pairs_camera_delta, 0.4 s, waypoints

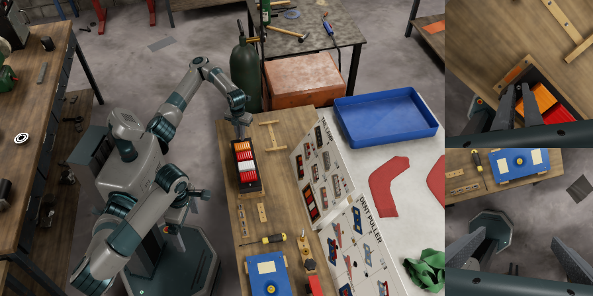R -108 256 1258, 10 66 74, -26 74 -62, 128. L 90 -55 1987, 11 66 74, 87 29 -38, 13. Base. Camera 1541, -11 -66 -75

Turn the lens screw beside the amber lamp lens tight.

R: position x=+0 y=+0 z=+0 rotation rx=+0.1 ry=-0.1 rz=+0.0 | L: position x=+0 y=+7 z=+7 rotation rx=-1.7 ry=-10.6 rz=-11.9 | base forward=+0 left=+0 turn_left=+0.0
